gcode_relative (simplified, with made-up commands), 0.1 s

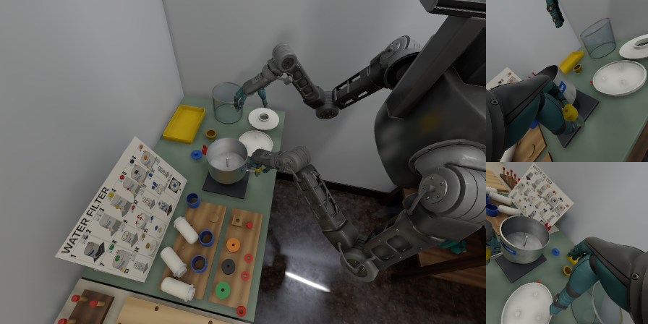R 507 -172 1033, 0 0 -100, 94 35 0, 96, tips 15 -12 123, 21 106 124, 4 106 125, -13 107 122. L 436 21 899, 12 -6 -99, -90 42 -13, 22, tips 15 -21 124, 15 -73 125, 6 -43 74, -10 -40 66. Base. Camera 434 517 1638, 8 -56 -82, -98 -19 3

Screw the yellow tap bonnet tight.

T2 G91 G1 X-0.5 Y-0.1 Z0.8 A-0.2 B-0.2 C8.2 S17.0
T2 M100 (thumb) 0.1 -2.3 0.0
T2 M100 (index) 0.1 -1.0 0.0
